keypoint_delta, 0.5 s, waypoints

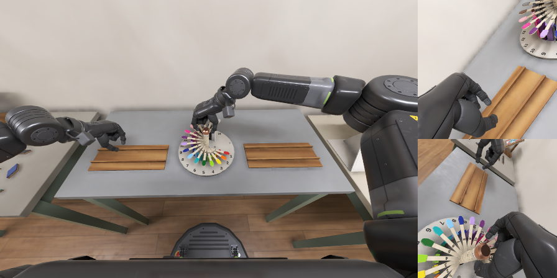R -16 397 376, 0 100 0, -98 0 21, 29, tips 15 16 124, 15 77 126, 6 44 74, -10 40 66, -21 39 59. L -335 418 315, 0 100 0, -34 0 -94, 9, tips 15 -30 124, 15 -64 126, 7 -43 74, -10 -40 66, -21 -39 59. Base. Head 0 49. Camera 1391, 0 77 64, 100 0 0

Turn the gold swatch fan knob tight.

R481500497493501501507500498t500501500i500500500m500500500r500500499l500499499 L500500500499499495502499504t499500500i500500500m500500500r500500499l500500500 B500500500 E500499
